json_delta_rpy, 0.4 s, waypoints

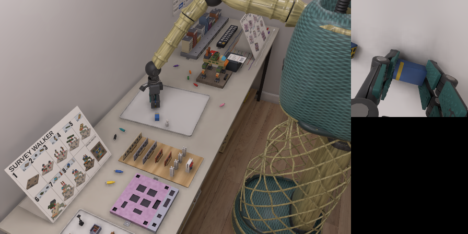R 843 -58 32, 0 0 -100, 50 -87 0, 43. Base. Camera 292 1290 1188, 23 -72 -66, -95 -30 1

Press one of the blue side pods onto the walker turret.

{"arm": {"position": {"x": -34.5, "y": -58.6, "z": 47.0}, "rotation": {"roll": -0.2, "pitch": 0.1, "yaw": 6.9}, "grip": 0.30}, "base": {"forward": 0.6, "left": 0.1, "turn_left": 0.0}}
